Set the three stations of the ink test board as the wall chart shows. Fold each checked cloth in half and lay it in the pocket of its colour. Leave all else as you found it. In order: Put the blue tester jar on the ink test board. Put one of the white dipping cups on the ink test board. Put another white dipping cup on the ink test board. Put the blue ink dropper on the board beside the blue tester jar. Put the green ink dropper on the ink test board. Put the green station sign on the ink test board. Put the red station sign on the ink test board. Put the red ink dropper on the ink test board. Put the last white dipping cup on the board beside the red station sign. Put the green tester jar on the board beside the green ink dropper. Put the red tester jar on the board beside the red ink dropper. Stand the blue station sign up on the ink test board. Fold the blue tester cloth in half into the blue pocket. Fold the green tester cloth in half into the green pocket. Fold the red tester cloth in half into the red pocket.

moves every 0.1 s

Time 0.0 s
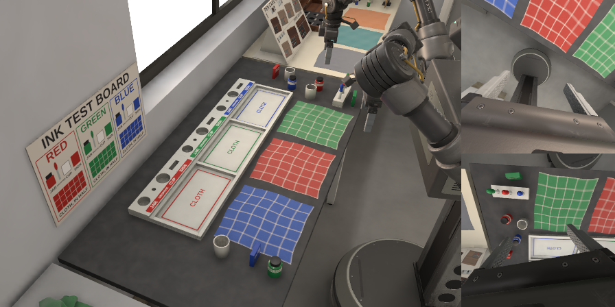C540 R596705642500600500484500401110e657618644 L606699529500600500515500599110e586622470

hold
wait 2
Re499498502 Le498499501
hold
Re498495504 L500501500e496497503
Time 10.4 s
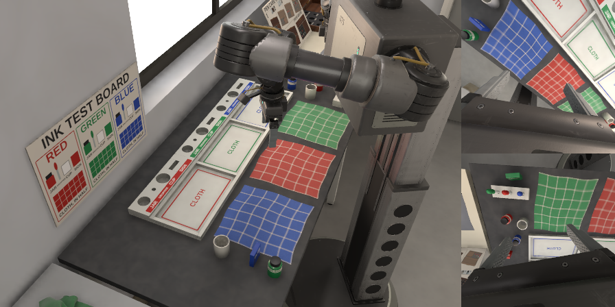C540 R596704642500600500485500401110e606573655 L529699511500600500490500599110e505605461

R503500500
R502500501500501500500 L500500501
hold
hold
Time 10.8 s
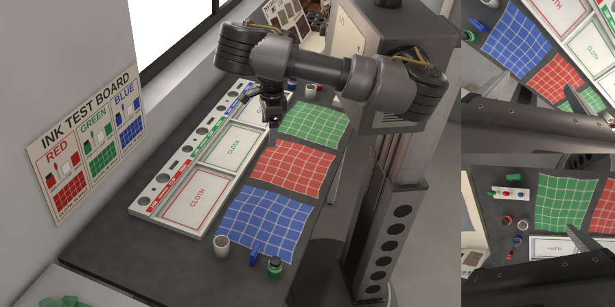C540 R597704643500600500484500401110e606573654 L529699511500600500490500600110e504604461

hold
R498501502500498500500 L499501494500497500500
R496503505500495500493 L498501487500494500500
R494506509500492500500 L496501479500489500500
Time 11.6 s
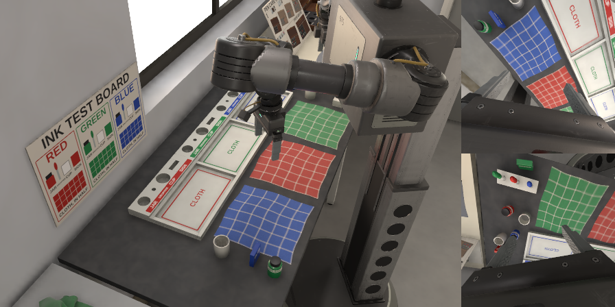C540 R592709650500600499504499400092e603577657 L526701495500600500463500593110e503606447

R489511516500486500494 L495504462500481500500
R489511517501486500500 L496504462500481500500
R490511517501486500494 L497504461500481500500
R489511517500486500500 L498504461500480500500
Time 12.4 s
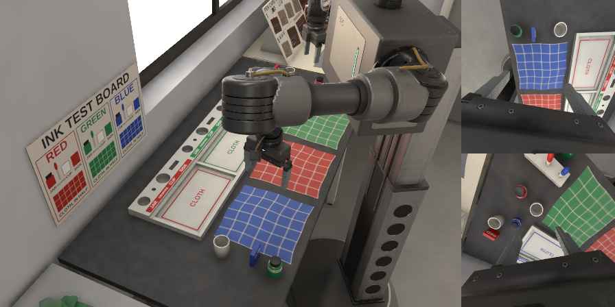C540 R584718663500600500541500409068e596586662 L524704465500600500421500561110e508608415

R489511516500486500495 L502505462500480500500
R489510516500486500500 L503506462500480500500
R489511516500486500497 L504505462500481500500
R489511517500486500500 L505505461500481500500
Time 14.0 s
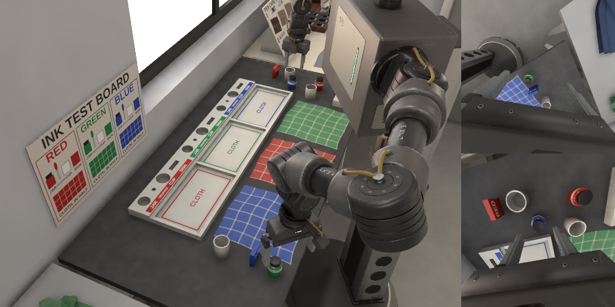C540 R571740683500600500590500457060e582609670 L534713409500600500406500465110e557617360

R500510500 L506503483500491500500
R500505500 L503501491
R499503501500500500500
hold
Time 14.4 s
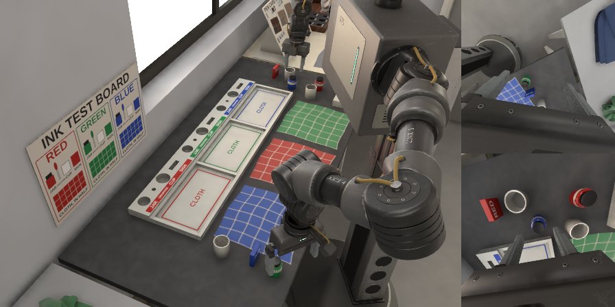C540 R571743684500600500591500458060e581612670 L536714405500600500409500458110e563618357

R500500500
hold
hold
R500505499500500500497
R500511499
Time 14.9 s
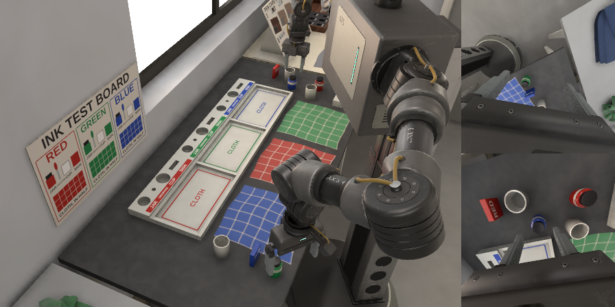C540 R571743683500600500591500458060e580612670 L536714405500600500409500458110e563618358

R500520498500499499497
R501525499
R501529499
R501528500
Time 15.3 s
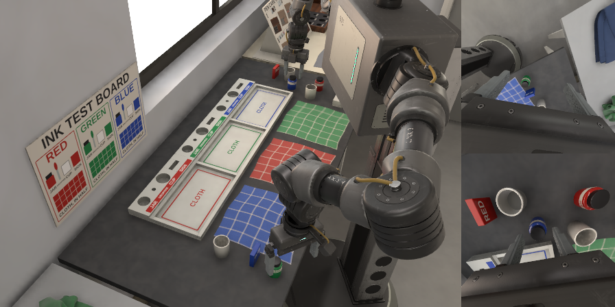C540 R571751683500600500591500459057e577621670 L536714405500600500409500458110e563618358

R500523499
R500516500
R500509500
hold
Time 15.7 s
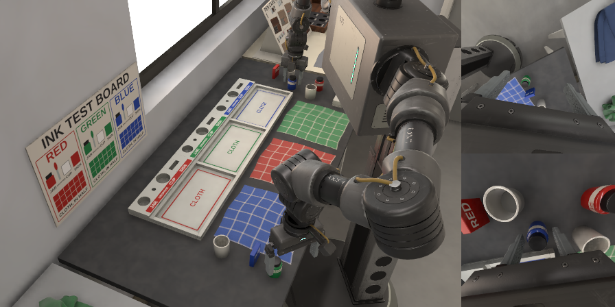C540 R571759683500600500591500459057e575628670 L536714405500600500409500458110e563618358

hold
hold
R500499500500500500496
hold
hold
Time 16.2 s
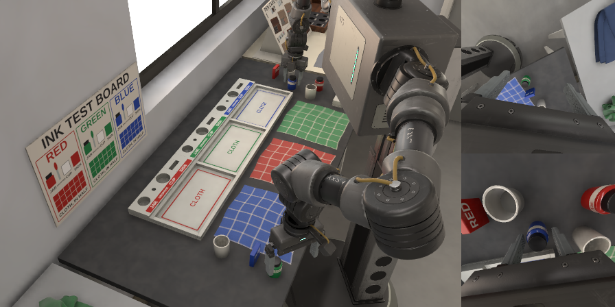C540 R571759683500600500591500459053e575628670 L536714405500600500409500458110e563618358

R500500500500500500496
hold
R500500500500500500496
hold
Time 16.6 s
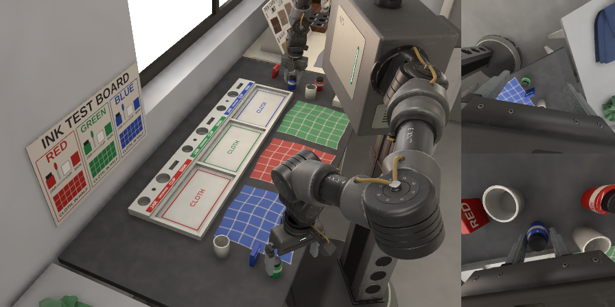C540 R571759683500600500591500459045e575628670 L536714405500600500409500458110e563618358

R500500500500500500496
hold
R500500500500500500496
hold
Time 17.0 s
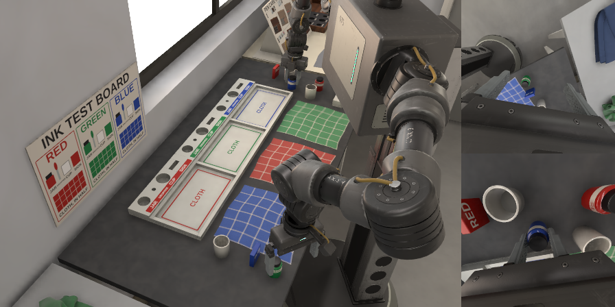C540 R571759683501600500591500459039e575628670 L536714405500600500409500458110e563618358

R500500500500500500496
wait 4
R500492500
R500483500
R500472500
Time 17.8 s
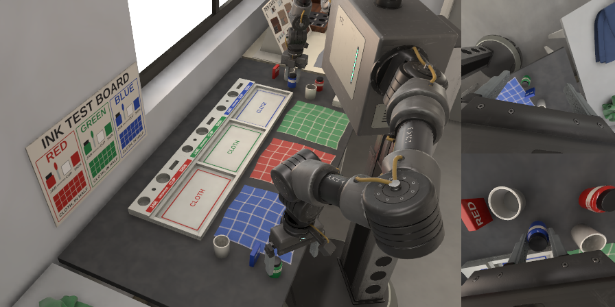C540 R571757683500600500591500459039e576625670 L536714405500600500409500458110e563618358

R498466497
R486466490
R474472483
R464483477
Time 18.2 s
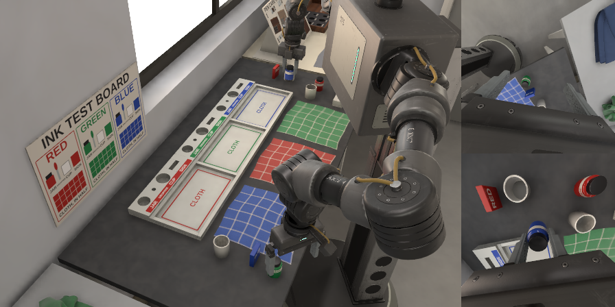C540 R564743679500600500591500459039e579614670 L536714405500600500409500458110e562618358

R459493475
R458499473
R458500473
R458500473
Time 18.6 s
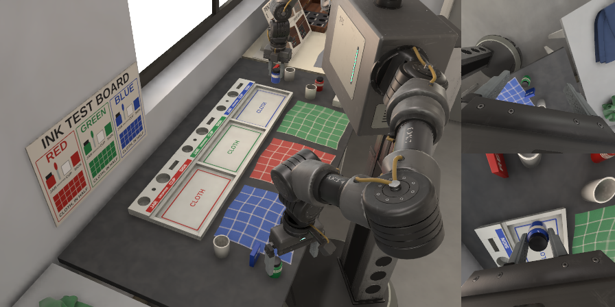C540 R548743668501600500591500459039e577616670 L536714405500600500409500458110e562618358

R457499473
R457499472
R457500472500501501500
R458500473
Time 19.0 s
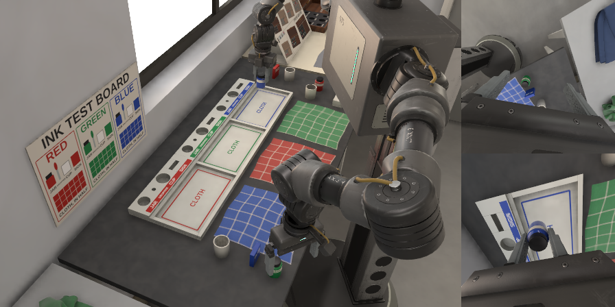C540 R533742659500600500591500458039e571625669 L536714405500600500409500458110e562618358

R458500474
R458500473
R458500473e470524490
R459500473
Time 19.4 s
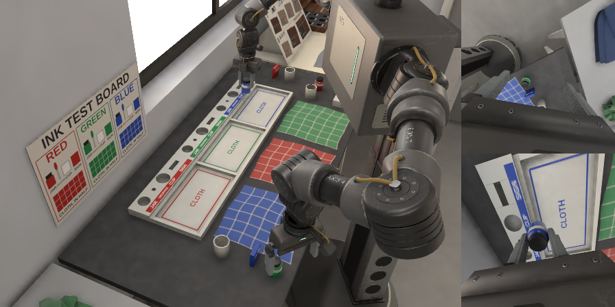C540 R515743648500600500591500458039e561635667 L536714405500600500409500458110e562618358

R457499473
R458500473
R459501474
R462506476
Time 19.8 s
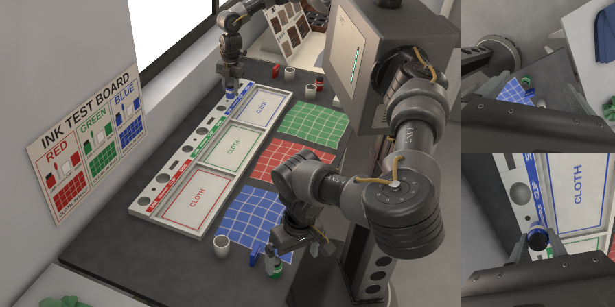C540 R498743637500600500591500458039e548643661 L536714405500600500409500458110e562618358

R468511479
R479515486
R490516493
R498511499
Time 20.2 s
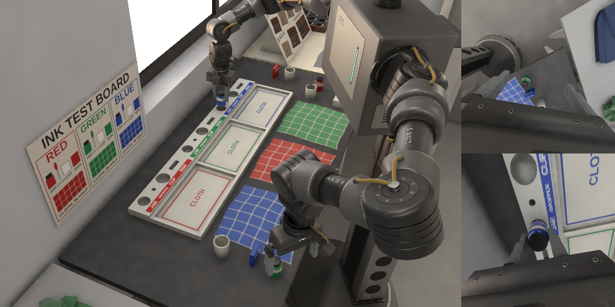C540 R491749632500600500591500458039e540650654 L536714405500600500409500458110e562618358

hold
hold
hold
hold
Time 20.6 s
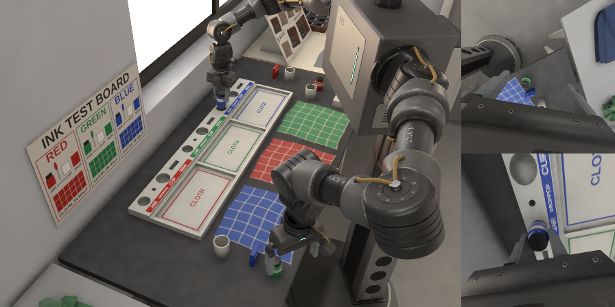C540 R491749633500600500591500458039e539650654 L536714405500600500409500458110e562618358

R500500499
R499502498
R499503498
R499503498
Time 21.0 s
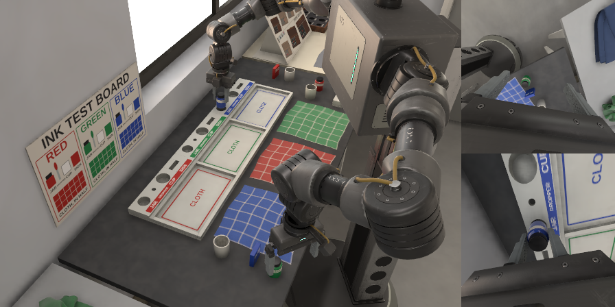C540 R490750632500600500591500458039e539651654 L536714405500600500409500458110e563618358

R500504498
R500505499
R500505500
R500505500
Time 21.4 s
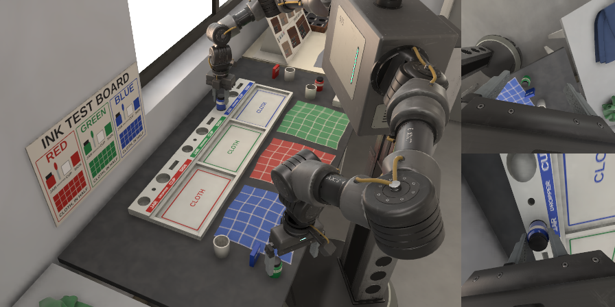C540 R490752632500600500591500458039e539652653 L536714405500600500409500458110e563618358

R500506500
R500506500
R500505500
R500505500
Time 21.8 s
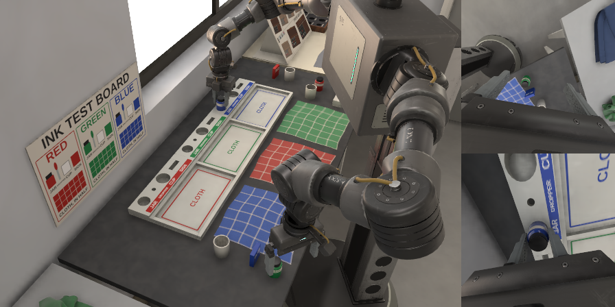C540 R490754632500600500591500458039e538653652 L536714405500600500409500458110e563618358

R500506500
R500506500
R501506500
R501505500
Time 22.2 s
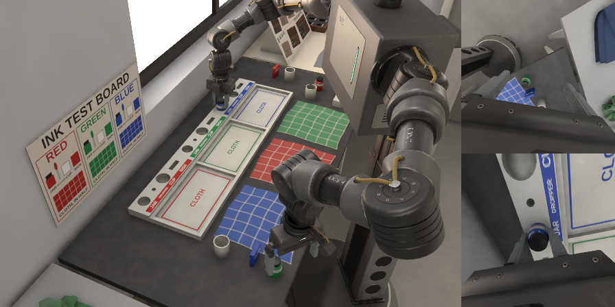C540 R490757632500600500591500458039e538655652 L536714405500600500409500458110e563618358

R501505500
R500505500
R500505500
R500500500
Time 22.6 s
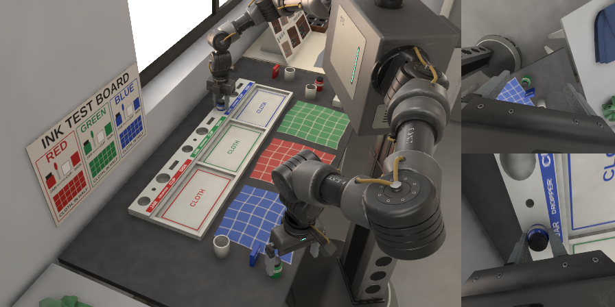C540 R490758632500600500591500458039e538656651 L536714405500600500409500458110e562618358

hold
hold
R500500500500500500506
hold
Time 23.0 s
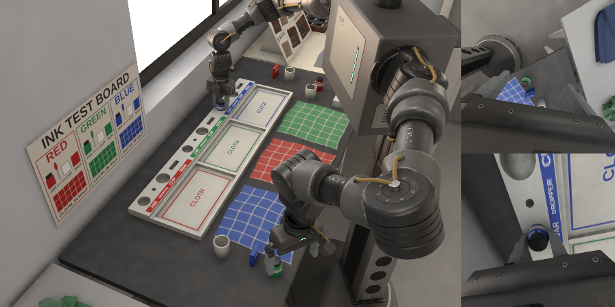C540 R491758632500600500591500458039e538655651 L536714405500600500409500458110e562618358

hold
R499500500500500500519
hold
hold
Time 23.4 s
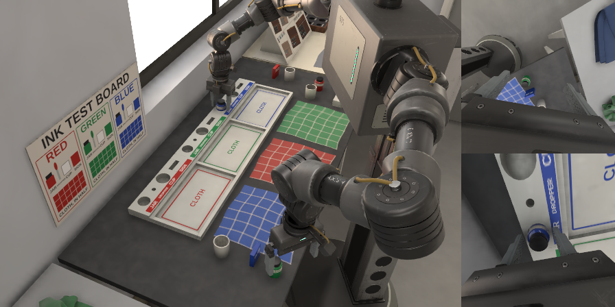C540 R490758632500600500591500458058e538656651 L536714405500600500409500458110e562618358

hold
R500495500
R500484500
R500472500
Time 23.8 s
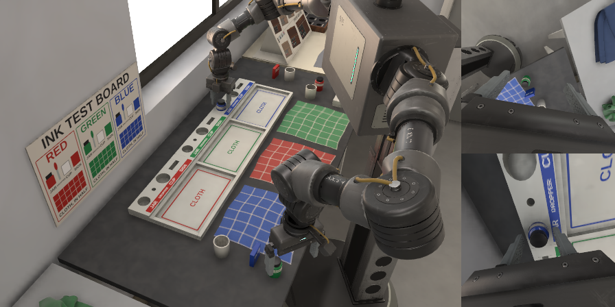C540 R490754632500600500591500458058e538654652 L536714405500600500409500458110e562618358

R501466500
R501469500
R501481500
R500493500
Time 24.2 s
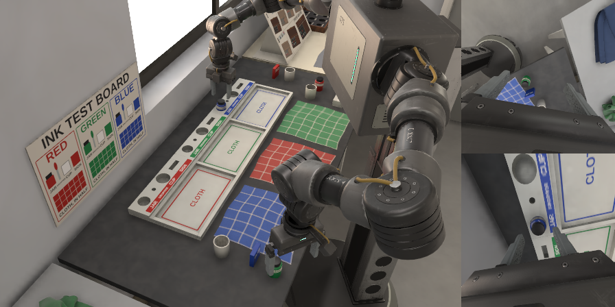C540 R491744632499600500591501458058e540649655 L536714405500600500409500458110e562618358

hold
hold
R506500505
R513499511
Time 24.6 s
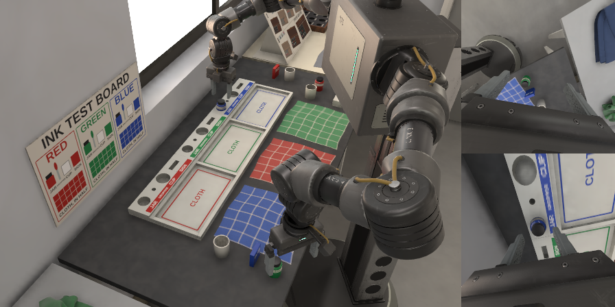C540 R492744633500600500591500458058e540648655 L536714405500600500409500458110e563618358

R522499519
R528499525
R535499531
R537498534500500500503
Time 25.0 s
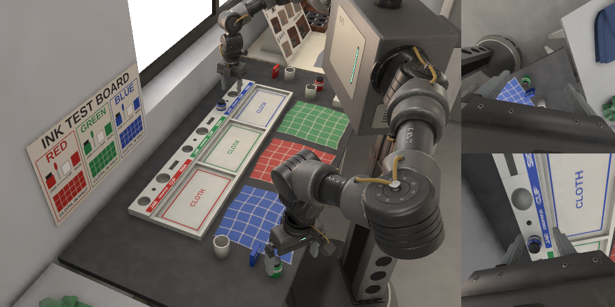C540 R503744643500600500591500458058e550644661 L536714405500600500409500458110e563618358

R539498535
R539498535
R540499536
R539499536
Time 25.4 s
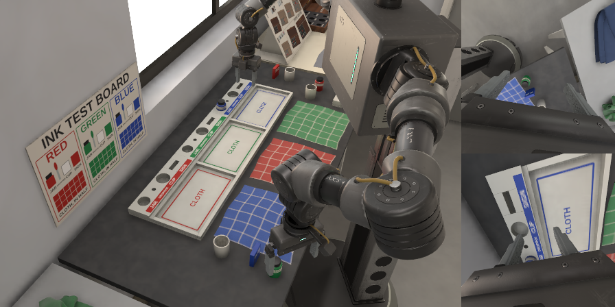C540 R519743657500600500591500458061e562634667 L536714405500600500409500458110e563618358

R540499535
R539498535499500500504
R539498535
R539498536500500500505
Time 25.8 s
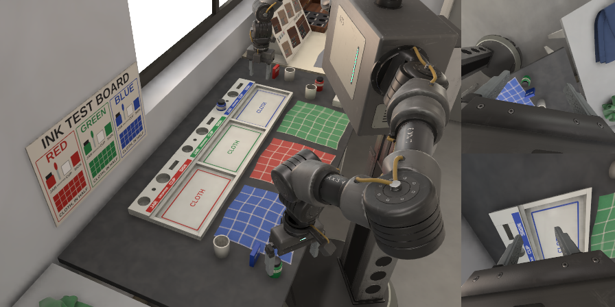C540 R534743670500600500591500458066e571625669 L536714405500600500409500458110e563618358

R539498536
R539498536
R539498535
R539499535
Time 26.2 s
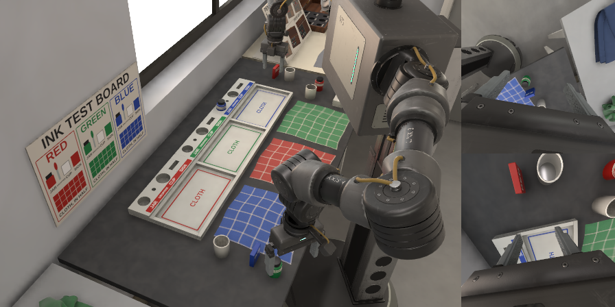C540 R549742684500600500591500458066e576618670 L536714405500600500409500458110e563618358

R539499535
R539500534
R536503532
R532506529
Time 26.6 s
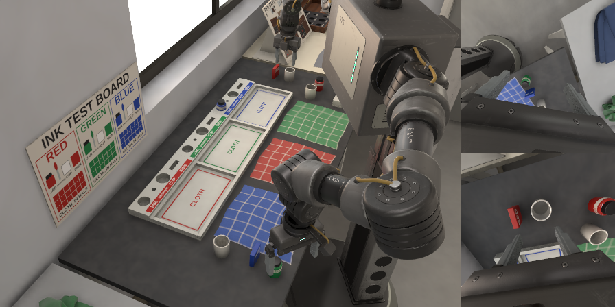C540 R564743697500600500591500458066e577616670 L536714405500600500409500458110e563618358

R523510521
R515512513
R507509505
hold
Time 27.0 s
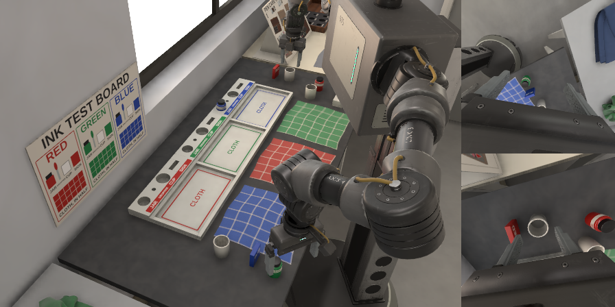C540 R570746702500600500591500458066e576621670 L536714405500600500409500458110e563618358

hold
hold
hold
R500508500
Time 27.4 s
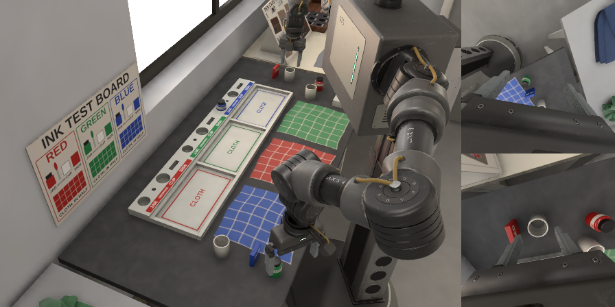C540 R570746702500600500591500458066e576621670 L536714405500600500409500458110e563618358

R500516500
R500523500
R500525501
R500525500
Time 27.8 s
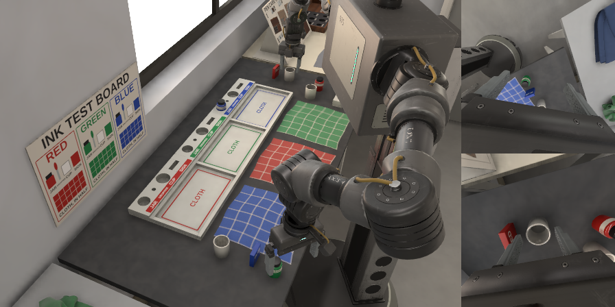C540 R570755702500600500591500458066e575629670 L536714405500600500409500458110e563618358

R500520500
R500512500
hold
hold
hold
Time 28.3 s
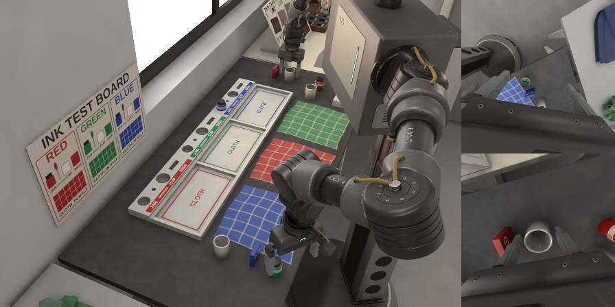C540 R570760702500600500591500458066e573634669 L536714405500600500409500458110e563618358

R500500499500499500496
hold
R500500500
R500500500500500500496
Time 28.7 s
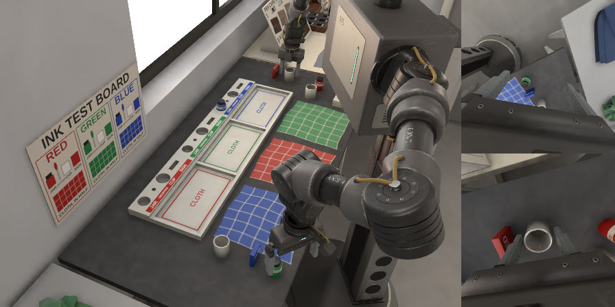C540 R570760702500600500591500459058e573634669 L536714405500600500409500458110e563618358

hold
R500500500500500500496
hold
R500500500500500500496
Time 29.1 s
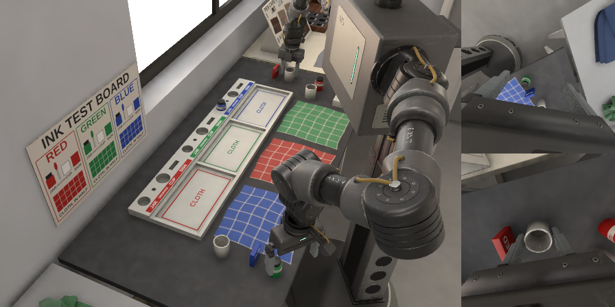C540 R570760702500600500591500459050e573635669 L536714405500600500409500458110e562618358

hold
R500500500500500500496
hold
R500499500500500500496
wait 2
R500500500
hold
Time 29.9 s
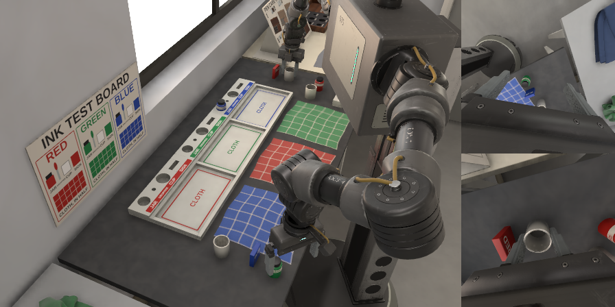C540 R570760702500600500591500459047e573634669 L536714405500600500409500458110e562618358

hold
R500492500
R500482500
R499470500
R497464497
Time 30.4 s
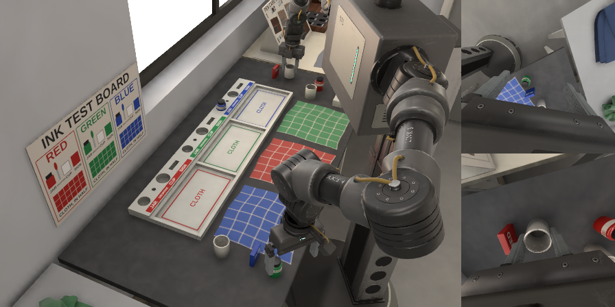C540 R569754702500600500591500459047e575628670 L536714405500600500409500458110e562618358

R485465490
R472473481e509474501
R462485474
R457493472
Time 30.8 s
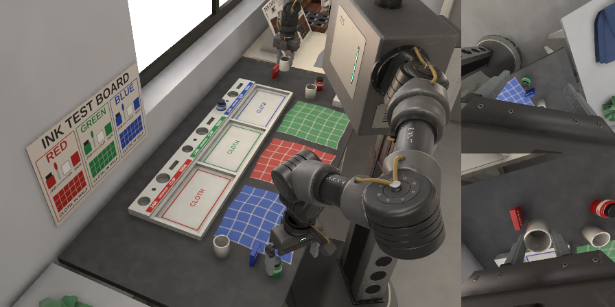C540 R560743696500600500591500459047e578617670 L536714405500600500409500458110e562618358

R457499472
R456500472
R456500471
R456500471
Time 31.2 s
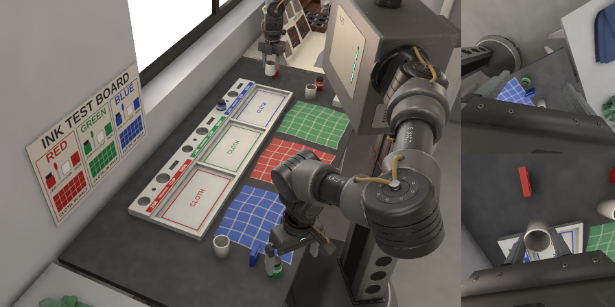C540 R543743685500600500591500459047e575621670 L536714405500600500409500458110e562618358

R456500470500501500500
R456500471
R456500472
R456500471
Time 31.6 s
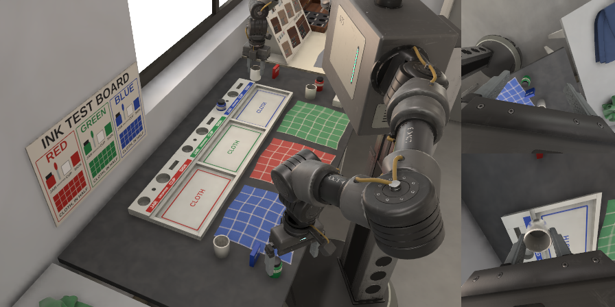C540 R528743675500600500591500458047e568628669 L536714405500600500409500458110e562618358

R456500472
R457502472
R461506474
R467510478
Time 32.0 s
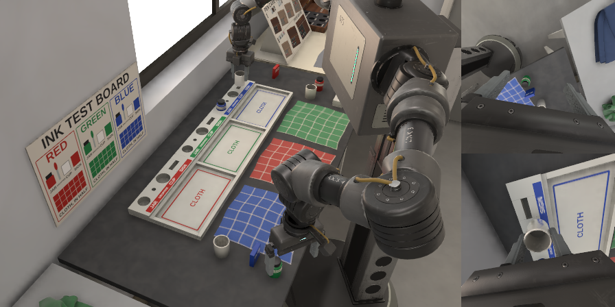C540 R509744663500600500591500458047e558638665 L536714405500600500409500458110e562618358

R478515485
R489517493
R497512498
hold
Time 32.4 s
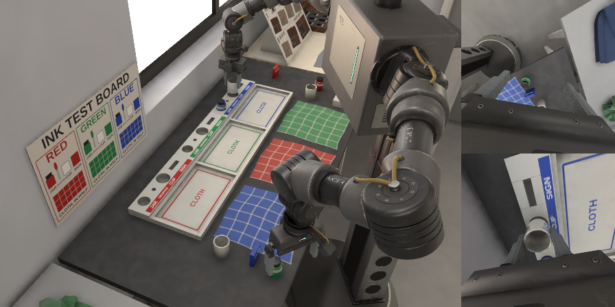C540 R503749659500600500591500458047e552644662 L536714405500600500409500458110e562618358

hold
hold
hold
R501501500
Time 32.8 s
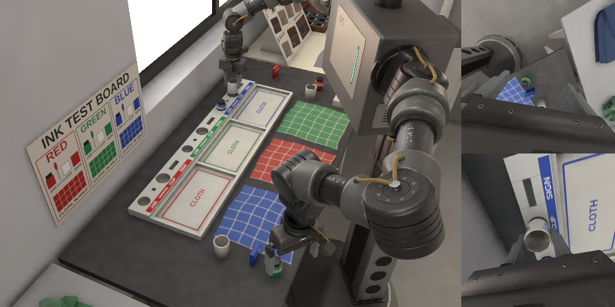C540 R503749659500600500591500458047e552644662 L536714405500600500409500458110e562618358

R501502499
R501503499
R501503499
R501504500
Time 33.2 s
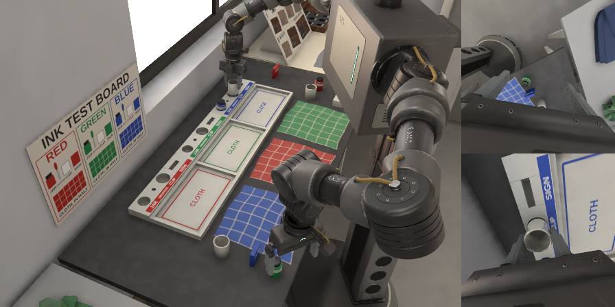C540 R503751659500600500591500458047e552644662 L536714405500600500409500458110e562618358

R500505500
R499506500
R500506499
R500505499
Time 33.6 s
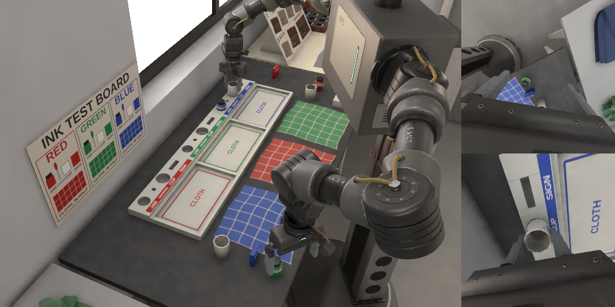C540 R503753659500600500591500458047e551646661 L536714405500600500409500458110e562618358

R500505500
R500506500
R501506500
R500506500
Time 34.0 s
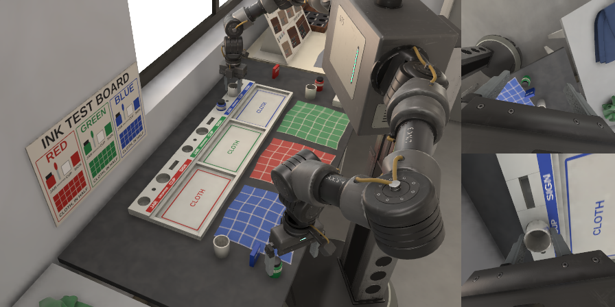C540 R503755659500600500591500458047e551647661 L536714405500600500409500458110e562618358

R500506500
R500506500
R500505500
R500505500
